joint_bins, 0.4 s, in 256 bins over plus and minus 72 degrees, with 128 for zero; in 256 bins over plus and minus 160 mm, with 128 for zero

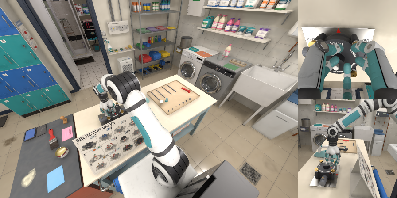R joints -11 40 87 0 54 -27, 654 116 154, -1 0 -100, 79 62 -1, 39, tips 0 -27 146, 26 -9 147, 16 23 147, -16 22 147, -26 -9 147. Torso joints 767. Base. Head -33 44. Camera 11 143 856, 59 -39 -70, -55 -83 0

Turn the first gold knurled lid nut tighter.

126 129 127 128 128 101 63 128 128 128 128 128 128 128 128 128 128 128 128 128 128 128 128 128 128 128 128 128
